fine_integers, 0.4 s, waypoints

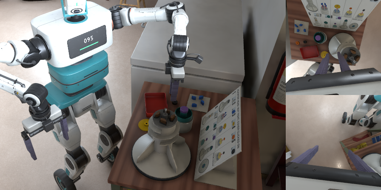R 357 -362 979, 0 0 -100, 0 100 0, 128. L 523 151 1038, 0 -1 -100, 74 -68 0, 35. Base. Camera 1111 -635 1881, -53 54 -66, 70 71 2
35703,-36230,97855,34,31396,-22,12800,52261,15138,103777,28725,12614,-92,3528,0,0,0

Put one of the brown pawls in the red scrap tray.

35711,-36235,97832,35,31403,0,12800,58557,8621,106206,29460,10751,-11,3607,2,1,-3
